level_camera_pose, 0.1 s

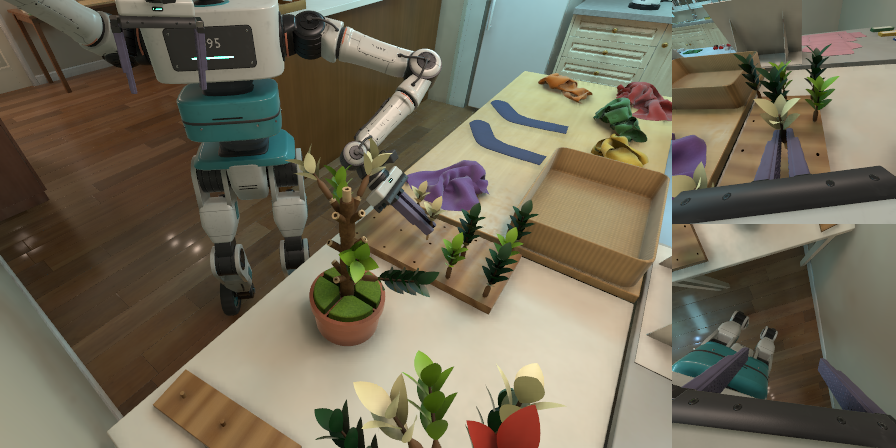R -363 266 784, -18 98 7, -88 -12 -46, 128. L 220 599 687, 72 57 -39, -47 -1 -88, 11. Base. Camera 694, -1 65 76, 100 2 0
R409567446482598507412488454128 L555650422572557461453499412011 B500500500

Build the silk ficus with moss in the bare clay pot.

R409566446 L549641412562567459448496415000
